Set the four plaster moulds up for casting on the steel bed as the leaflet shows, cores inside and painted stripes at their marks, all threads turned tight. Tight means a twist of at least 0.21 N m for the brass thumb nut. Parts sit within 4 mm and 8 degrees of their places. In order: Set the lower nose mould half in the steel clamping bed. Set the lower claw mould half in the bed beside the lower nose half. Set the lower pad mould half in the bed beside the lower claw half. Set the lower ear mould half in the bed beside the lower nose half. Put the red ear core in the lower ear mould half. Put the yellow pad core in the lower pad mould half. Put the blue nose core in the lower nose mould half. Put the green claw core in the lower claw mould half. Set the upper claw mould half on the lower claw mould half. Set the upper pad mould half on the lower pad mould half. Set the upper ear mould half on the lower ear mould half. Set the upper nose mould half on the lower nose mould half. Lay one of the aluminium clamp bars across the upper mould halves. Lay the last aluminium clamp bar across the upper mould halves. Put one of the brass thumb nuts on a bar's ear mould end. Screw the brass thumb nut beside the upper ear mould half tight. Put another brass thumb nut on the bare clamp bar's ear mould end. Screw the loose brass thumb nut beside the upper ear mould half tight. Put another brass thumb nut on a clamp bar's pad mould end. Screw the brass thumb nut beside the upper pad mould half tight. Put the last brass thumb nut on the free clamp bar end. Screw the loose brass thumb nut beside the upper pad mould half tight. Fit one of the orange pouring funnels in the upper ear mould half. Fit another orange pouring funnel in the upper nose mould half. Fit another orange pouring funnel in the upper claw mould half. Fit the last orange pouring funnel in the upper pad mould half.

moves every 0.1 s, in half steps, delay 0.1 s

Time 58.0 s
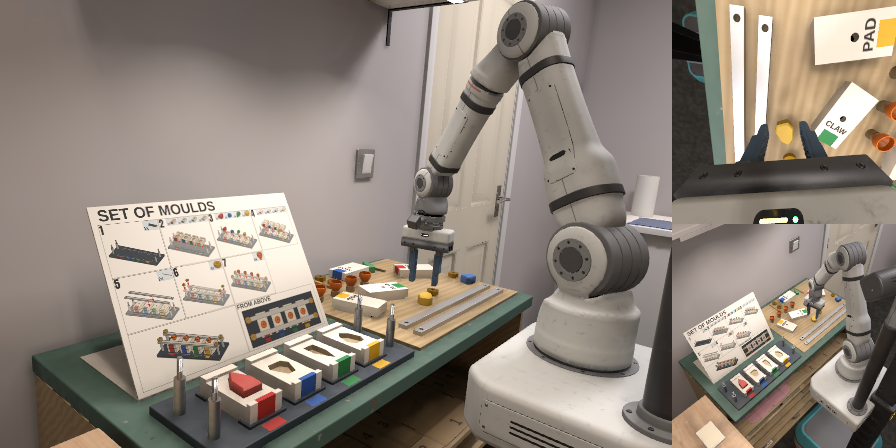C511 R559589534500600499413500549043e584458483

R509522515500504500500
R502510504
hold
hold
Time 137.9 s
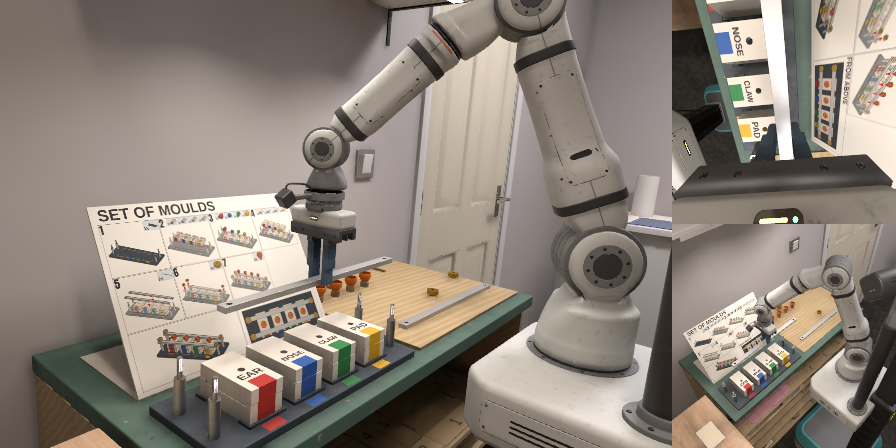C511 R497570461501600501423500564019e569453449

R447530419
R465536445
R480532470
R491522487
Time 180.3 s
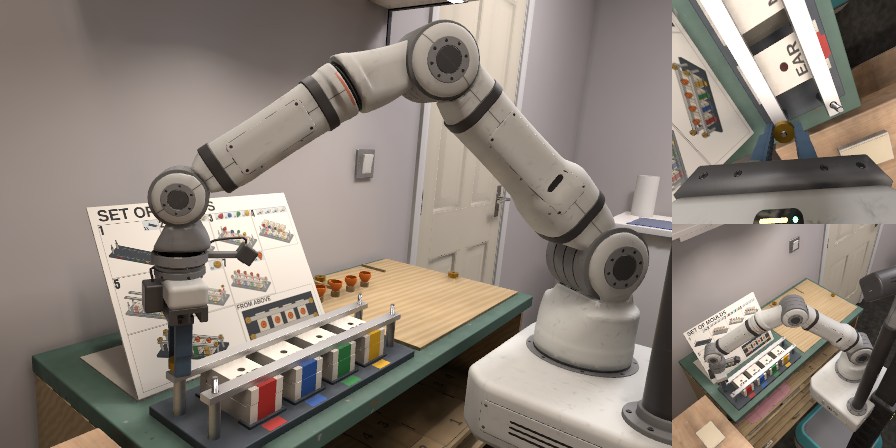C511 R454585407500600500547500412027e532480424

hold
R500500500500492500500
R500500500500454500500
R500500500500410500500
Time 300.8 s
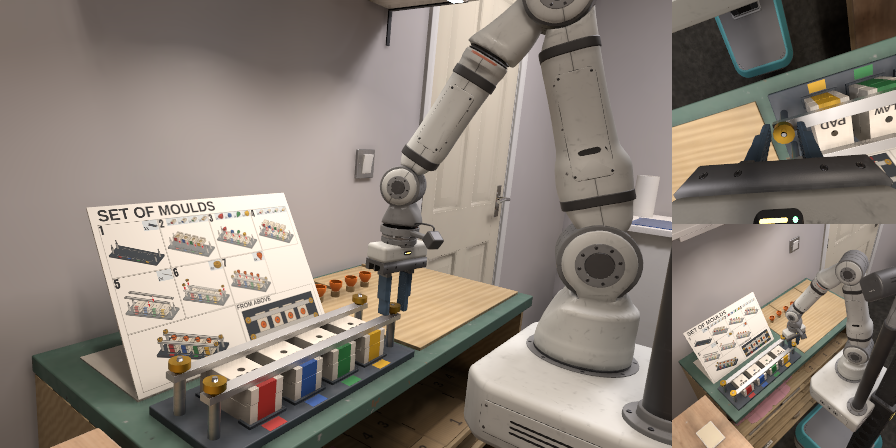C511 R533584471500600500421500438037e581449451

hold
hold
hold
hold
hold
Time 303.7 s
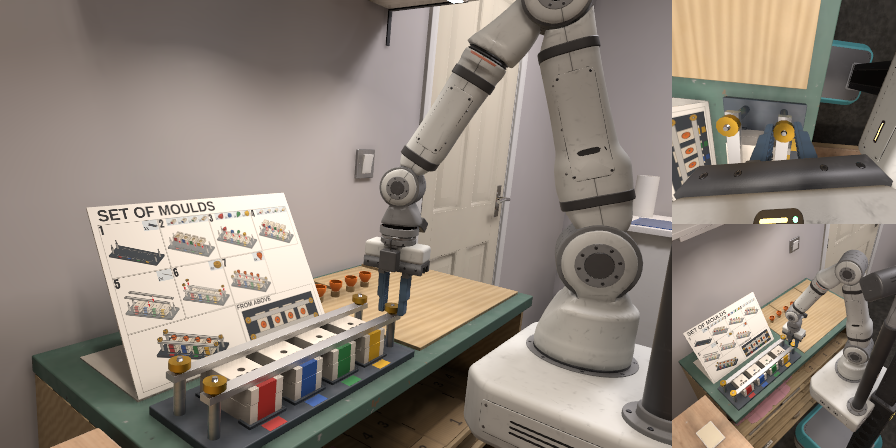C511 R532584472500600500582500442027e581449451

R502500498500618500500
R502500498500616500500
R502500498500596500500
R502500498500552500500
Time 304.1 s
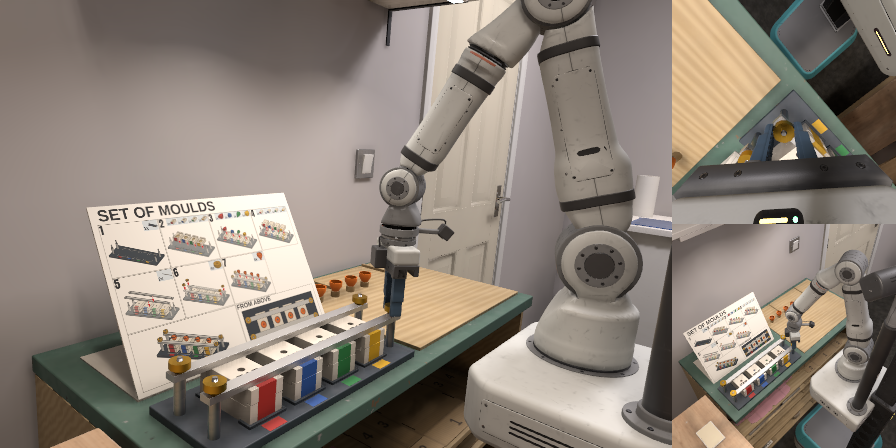C511 R532585472500600500511500401027e581449451

hold
hold
R500500500500500500500
hold
hold
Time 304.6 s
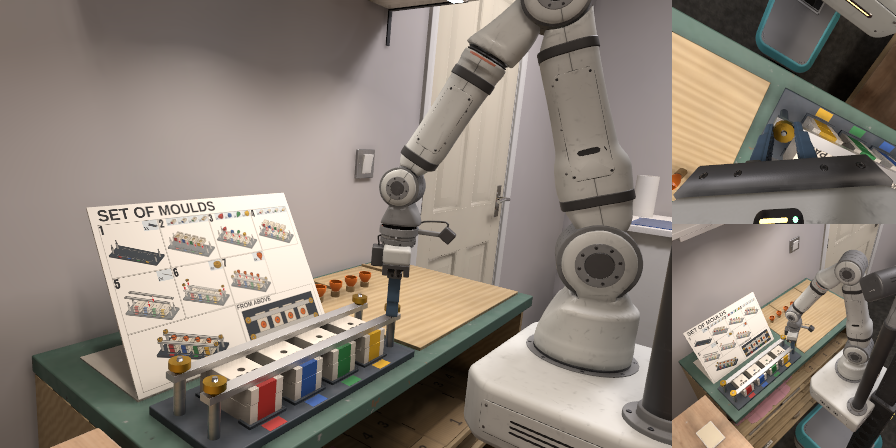C511 R532585472500600500487500401027e581449451

hold
R500500500500500500510
hold
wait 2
R500498500500498500500
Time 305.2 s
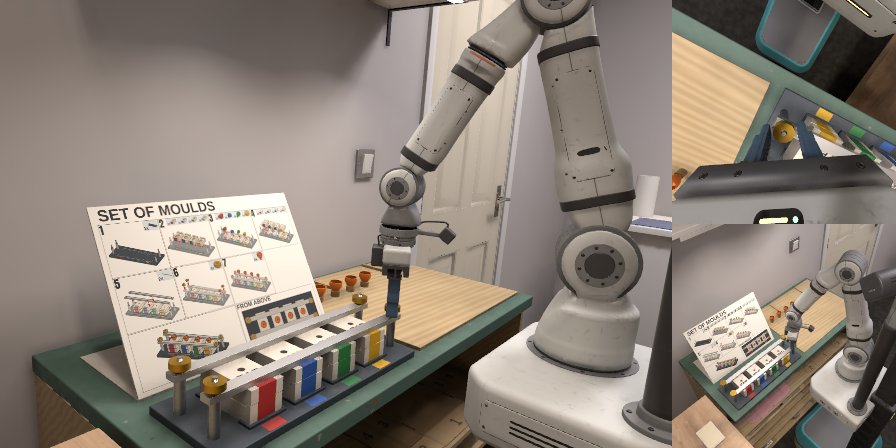C511 R532585472500600500487500401037e581450452

R502498498500466500500
R502500498500420500500
R502500498500392500500
R500500500500384500500
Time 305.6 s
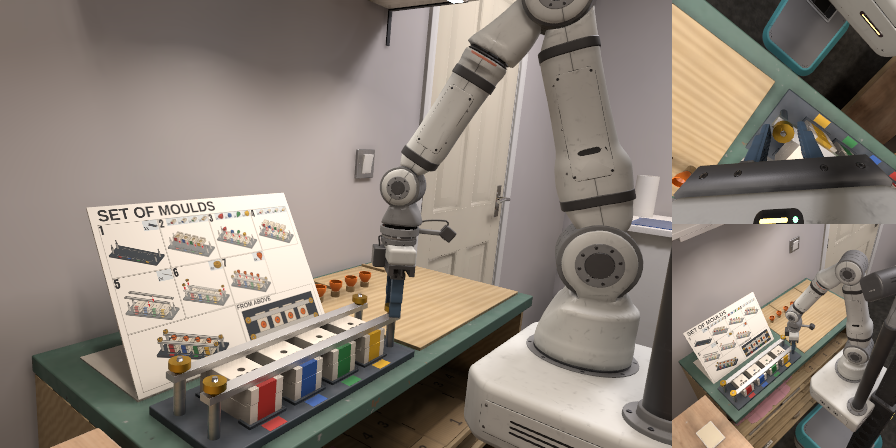C511 R533584472500600500514500401037e581449451

R500500500500382500500
R500500500500382500500
R500500500500384500500
R500500500500384500500
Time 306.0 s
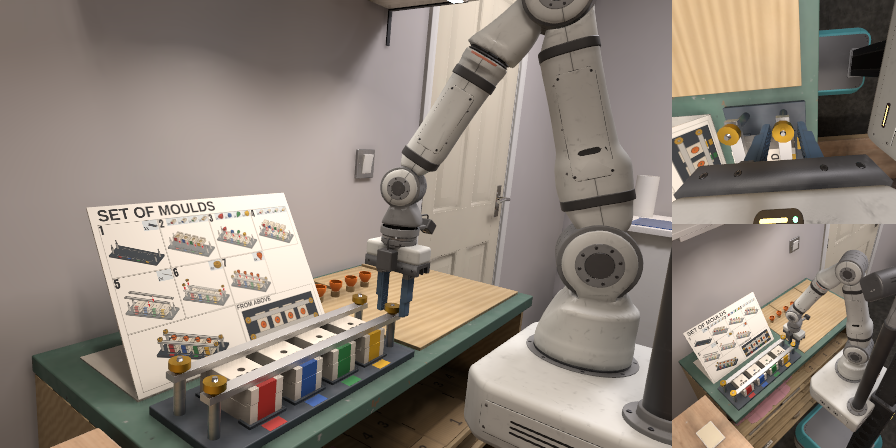C511 R533585471500600500583500445037e581449451

R500500500500384500500
R500500500500382500500
R500498500500382500500
R500498500500384500500
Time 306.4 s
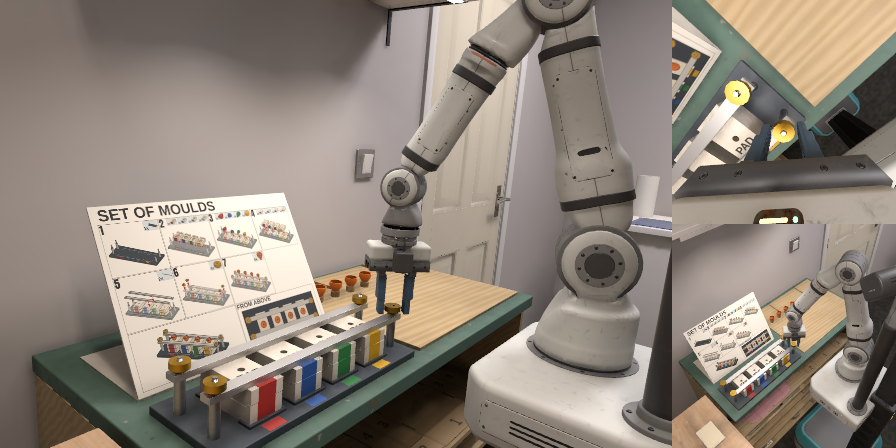C511 R533585471500600500597500525037e581449451

R500500500500384500500
R500500500500382500500
R500500500502382500500
R500500500502384500500
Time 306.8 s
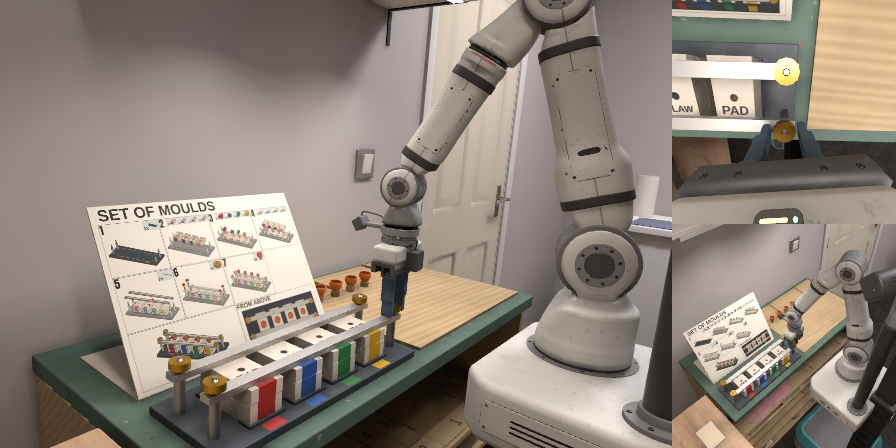C511 R533585471500600499545501589037e581449451

R502500500500384500500
R500500500500382500500
R500500500500382500500
R500500500502382500500
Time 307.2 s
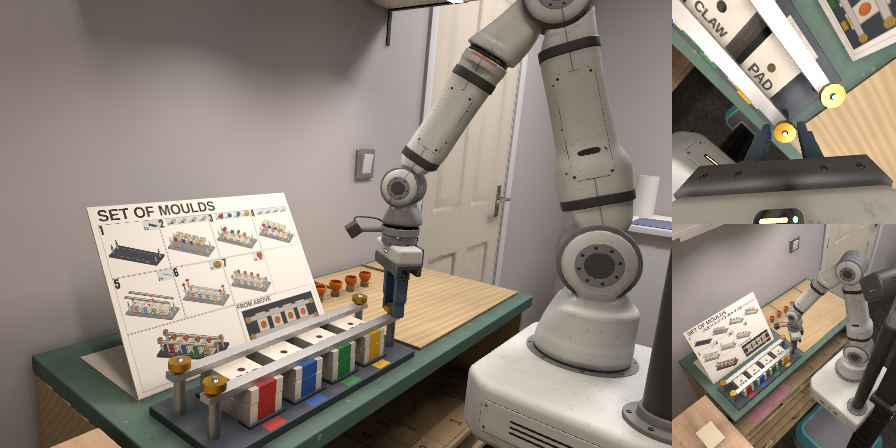C511 R533585471500600500463500593037e581449451

R500500500500384500500
R500498500500384500500
R500498500500384500500
R500500500502382500500
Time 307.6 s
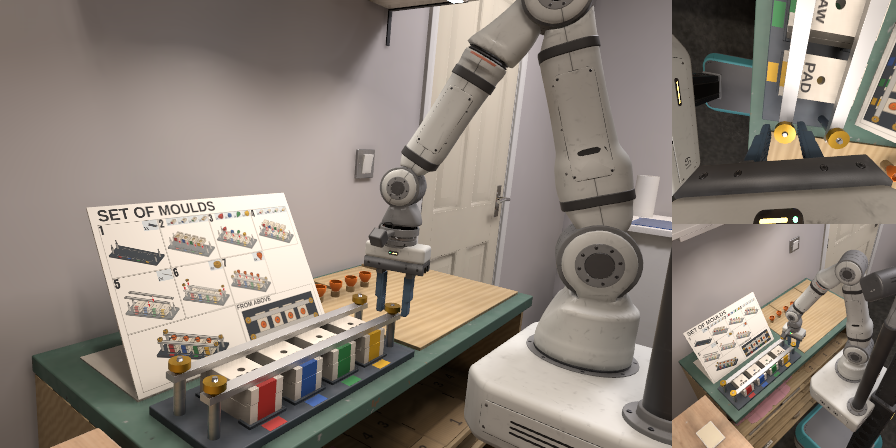C511 R533585471500600500406500534037e581449451

R500500500500382500500
R500500500500384500500
R500500500500418500500
R502500500500462500500
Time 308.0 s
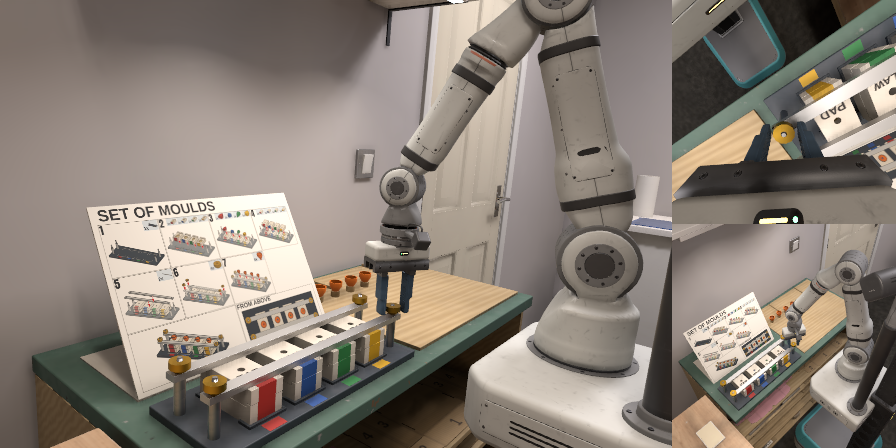C511 R533584471500600500412500452037e581449451

hold
hold
R500500500500502500485
hold
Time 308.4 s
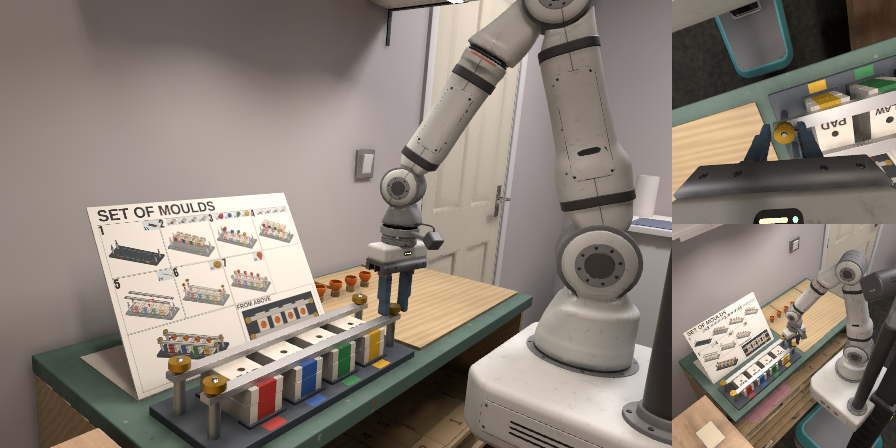C511 R533585472500600500421500438037e581449451

R500500500500500500500
hold
hold
hold
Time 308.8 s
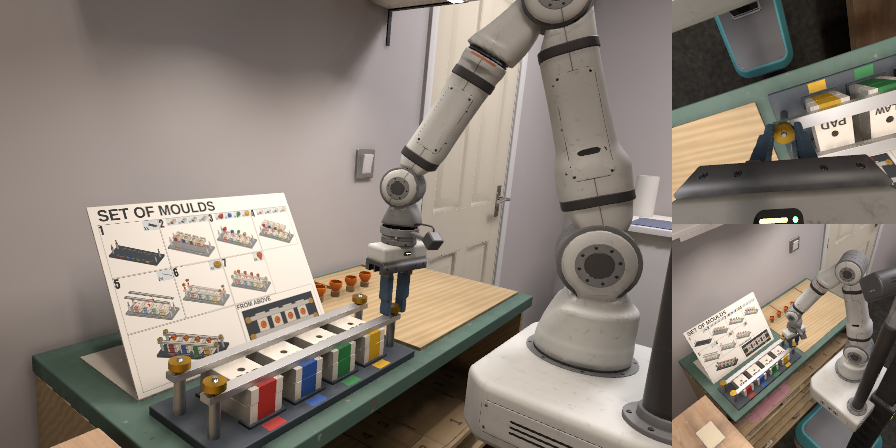C511 R533585471500600500421500439027e581449451

R500498500500502500494
R500500500500534500500
R500500500500578500500
R500500502500608500500
R500500502500616500500
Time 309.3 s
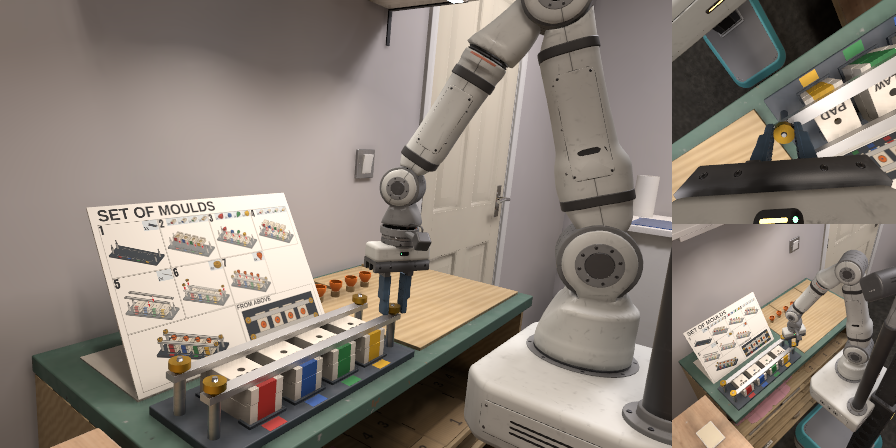C511 R533585471500600500404500471027e581449451

R502500502500616500500
R502500502500616500500
R502500502500618500500
R502500502500618500500
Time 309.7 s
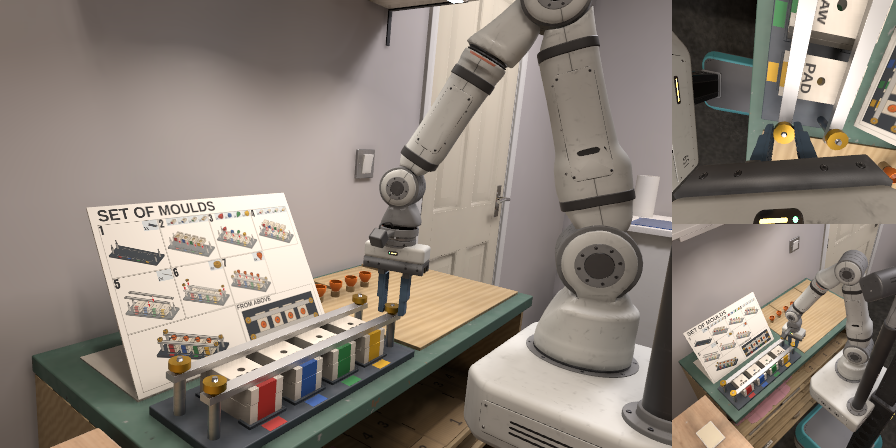C511 R532585471500600500414500552027e581449452

R504500500500618500500
R504500500500616500500
R504500500500616500500
R504500500500618500500
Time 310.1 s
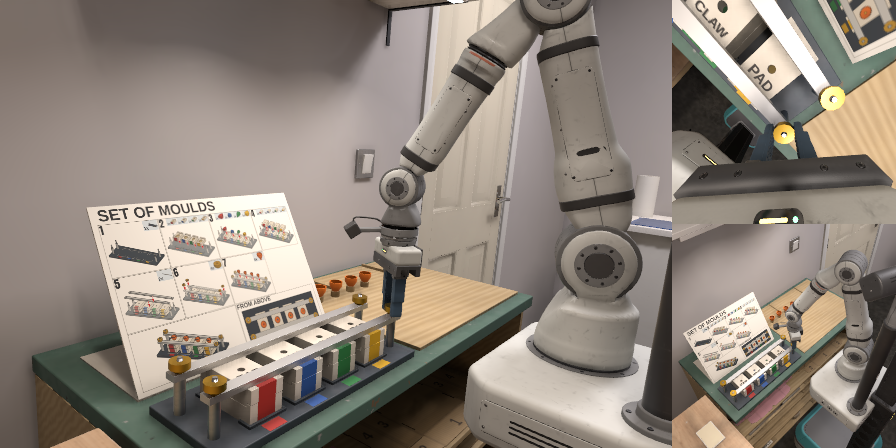C511 R532585472500600500482500598027e581449452

R504500498500618500500
R504500498500618500500
R504500498500616500500
R504500498500616500500
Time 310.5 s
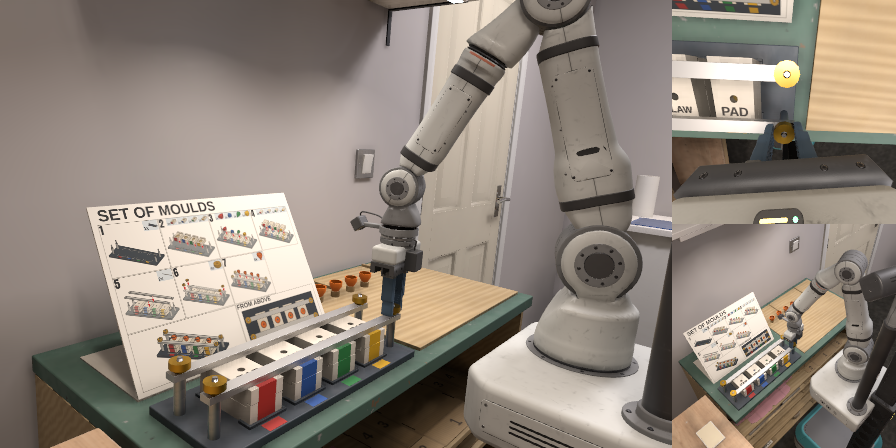C511 R532585472500600500562500578027e581450452

R504500496500618500500
R502500496500618500500
R502500496500616500500
R502500496500616500500
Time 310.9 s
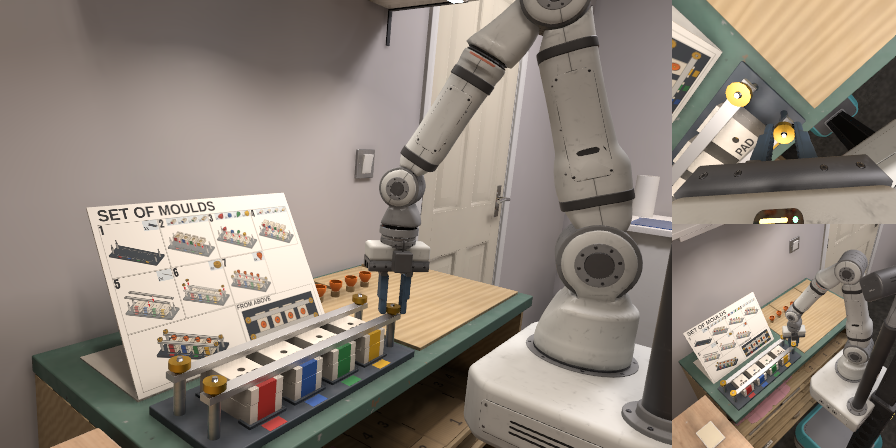C511 R533585472500600500600500506027e581450452

R502500496500618500500
R500500496500618502500
R500500496500618502500
R500500496500616502500
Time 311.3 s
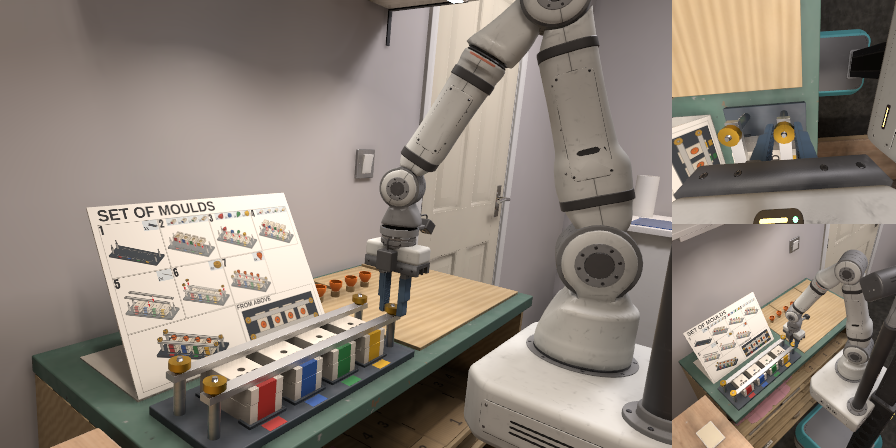C511 R533585472500600500570500429027e581450452

R500500498500616500500
R500500498500616500500
R498500498500584500500
R498500498500538500500
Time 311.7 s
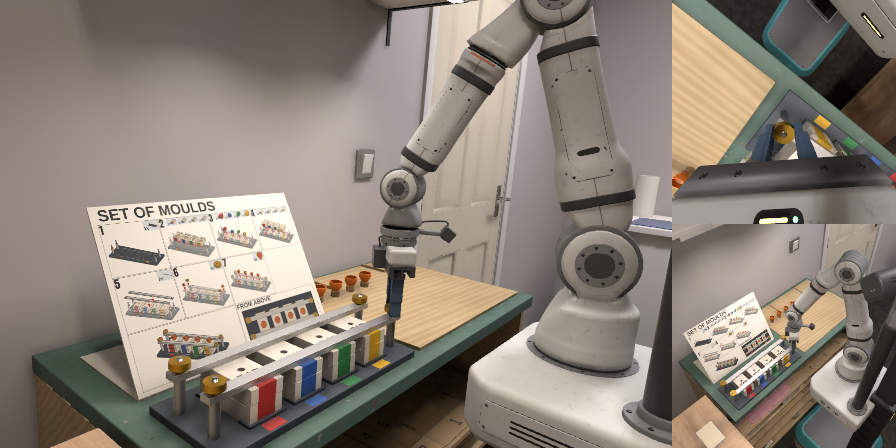C511 R533585472500600500496500400027e581450452

hold
hold
R500500500500500500500
hold
hold
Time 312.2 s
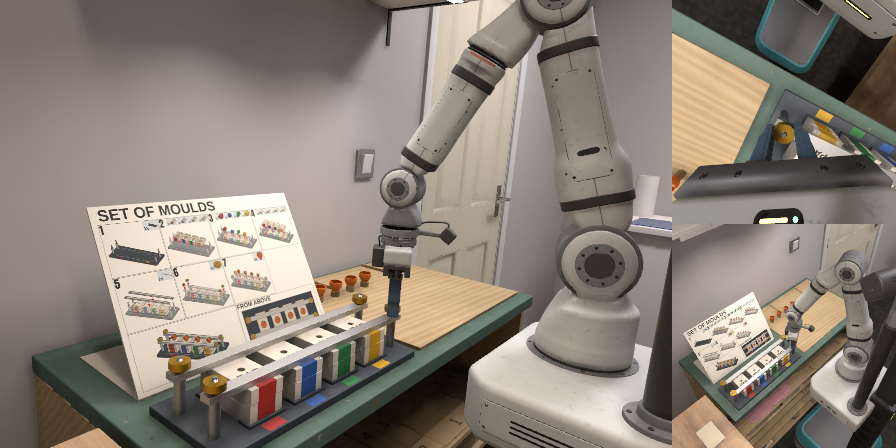C511 R533585472500600500487500401027e581450452

hold
hold
R500500500500500500510
hold
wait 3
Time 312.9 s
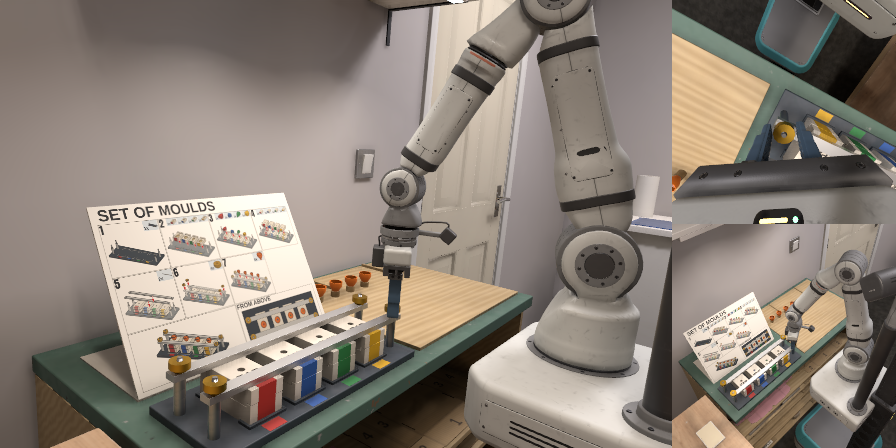C511 R533585472500600500487500401037e581450452

hold
R500500500500474500500
R500498500500430500500
R500498500500396500500
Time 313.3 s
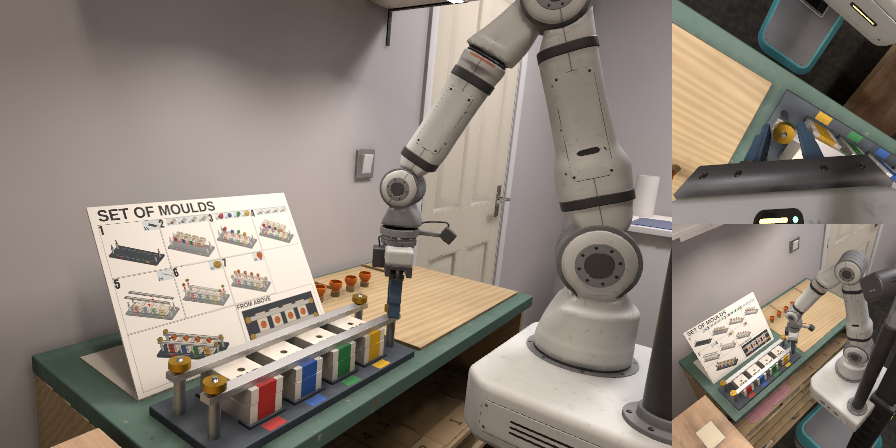C511 R533585472500600500500500400037e581450452

R500498500500384500500
R500500500500382500500
R500500500500382500500
R500500500500384500500
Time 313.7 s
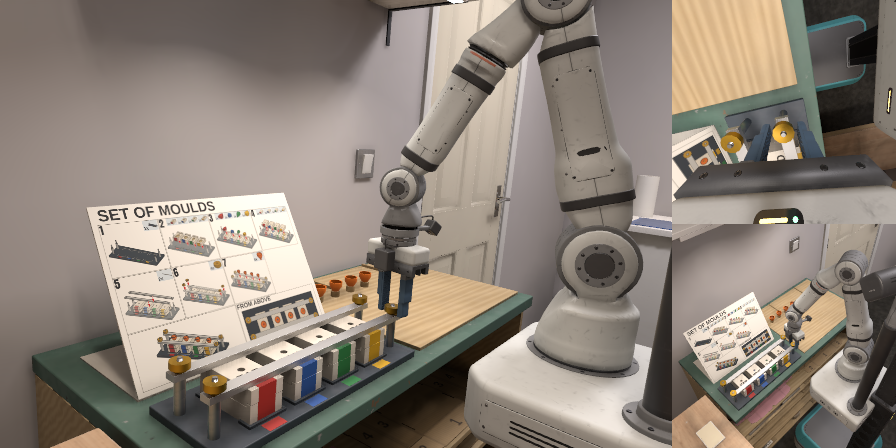C511 R533585472500600500574500433037e581449452

R500500500500384500500
R500500500500384500500
R500500500500382500500
R500500500500382500500
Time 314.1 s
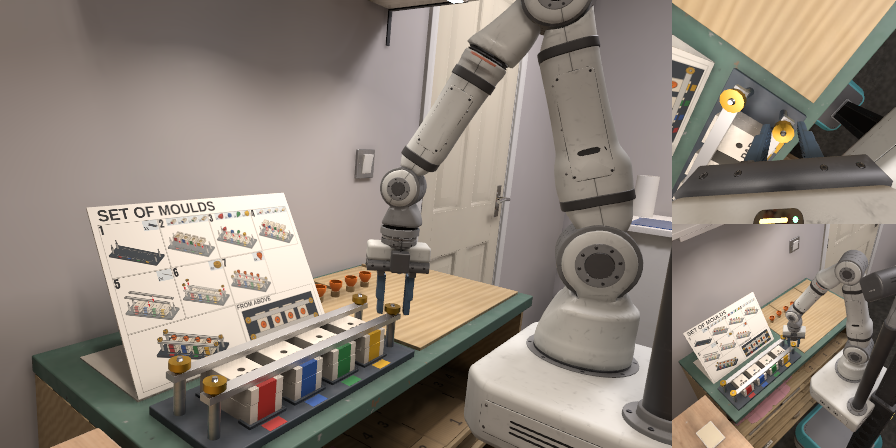C511 R533585472500600500599500510037e581449451

R500500500500384500500
R500500500500384500500
R500500500500382500500
R500500500500382500500
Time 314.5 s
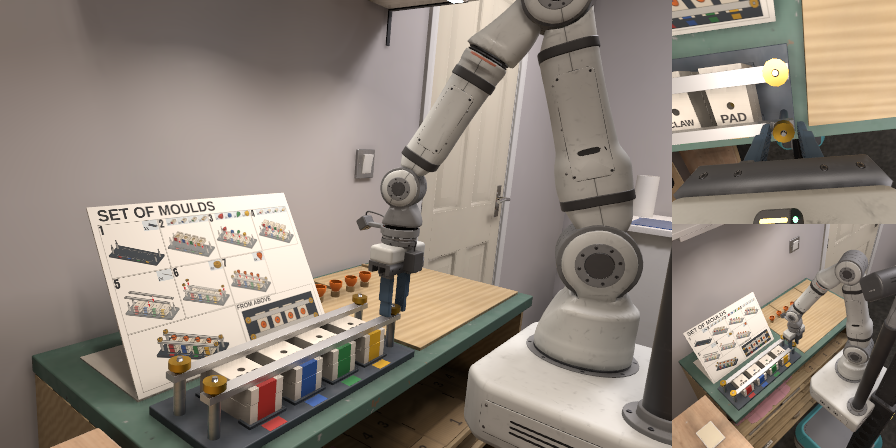C511 R533585472500600500558500581037e581449452

R500500500500384500500
R500498500500384500500
R500498500500382500500
R500500500502382500500
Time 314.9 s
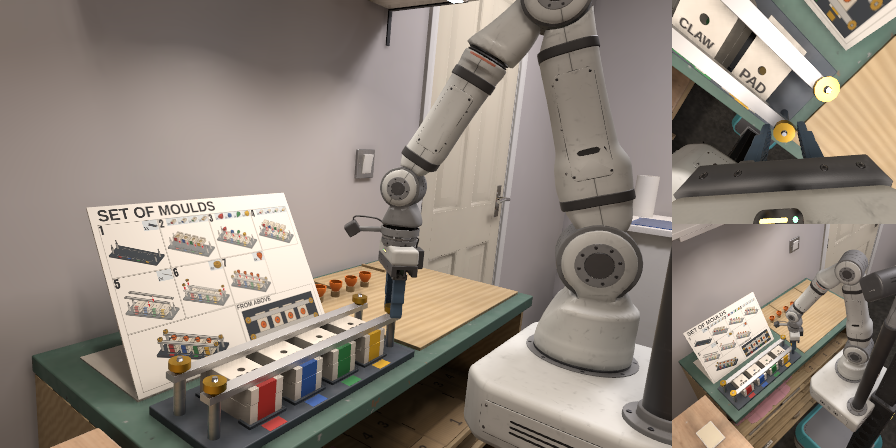C511 R533585472500600500478500597037e581449452

R500500500502382500500
R500500500500384500500
R500500500500384500500
R500500500500384500500
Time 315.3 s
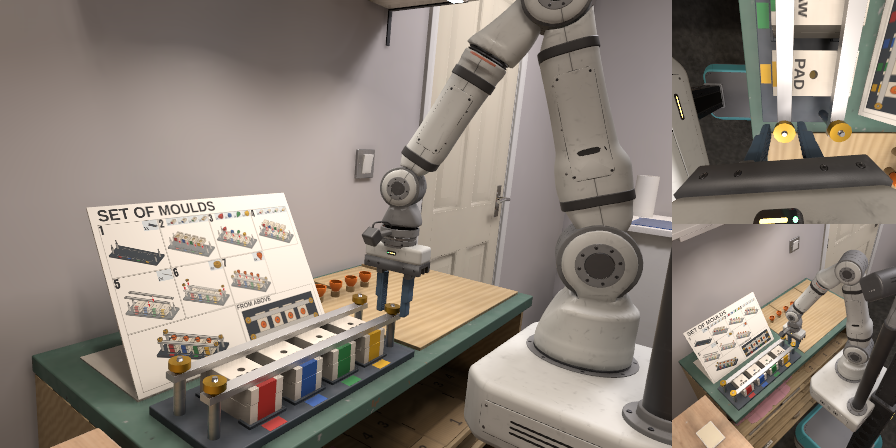C511 R533585472500600500412500548037e581449452

R500500500500382500500
R500500500500382500500
R500500500500384500500
R500498500500408500500
